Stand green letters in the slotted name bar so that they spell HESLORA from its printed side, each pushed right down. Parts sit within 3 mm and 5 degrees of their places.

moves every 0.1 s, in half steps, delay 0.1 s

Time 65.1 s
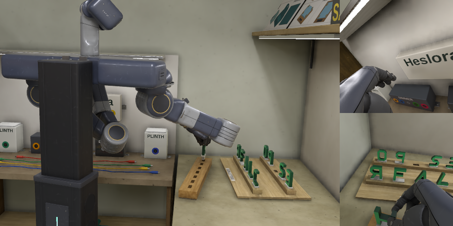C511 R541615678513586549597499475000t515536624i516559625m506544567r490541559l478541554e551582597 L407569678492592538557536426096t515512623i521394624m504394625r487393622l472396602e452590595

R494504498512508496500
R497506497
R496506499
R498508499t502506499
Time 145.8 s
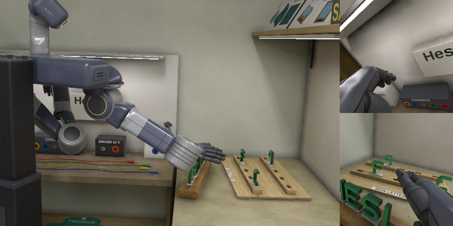C511 R533626638524581553596473498030t556604574i527644596m504654602r482645597l460623585e509586534 L381569675497592539548535420096t515512623i521394624m504394625r487393622l472396602e415589587

R497540493
R498546502
R497548503
R498538502e493514505
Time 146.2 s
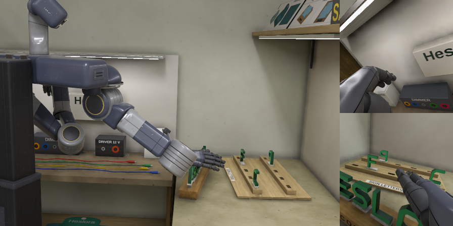C511 R533632635524582551596473499030t556604574i527644596m504654602r482645597l460623585e508588533 L381569675497592539548535420096t515512623i521394624m504394625r487393622l472396602e415590587

R500540502
hold
R501518504
R501488506
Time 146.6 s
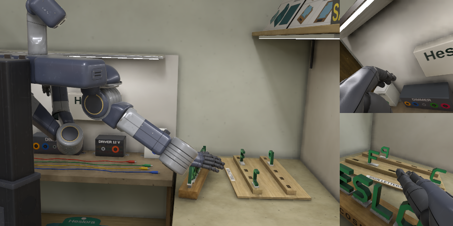C511 R532633635523585547596474501030t556604574i527644596m504654602r482645597l460623585e509587534 L380569675497592539548535420096t515512623i521394624m504394625r487393622l472396602e415590587

R501466496e490502479
R497454479513506495500e490492469
R488462452e482486453
R481484430504504499500e470486432
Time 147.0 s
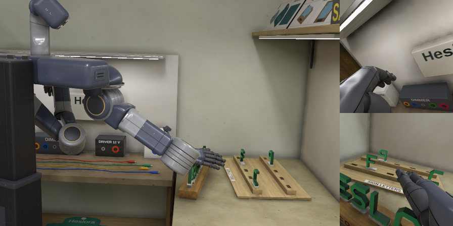C511 R532626632524582551596474497030t556604574i527644596m504654602r482645597l460623585e507585528 L381569675496592539548536420096t515512623i521394624m504394625r487393622l472396602e415589587

R484508435e468490440
R493528468e478504471
R499540494e489514495
R498546502500500500500e491520504
